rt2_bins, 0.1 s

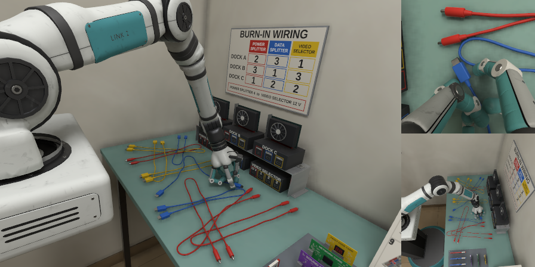R 663 153 813, 24 -35 -91, -51 75 -42, 38, tips 0 28 100, 22 -6 147, 16 22 108, -16 22 108, -21 -7 147. Base. Camera 106 -379 1305, 55 75 -36, 82 -57 6

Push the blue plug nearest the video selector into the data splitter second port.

0 128 129 128 128 128 128 193 128 128 128 128 128 128 128 128 128 128 128 128 128 128 128 128 128 128
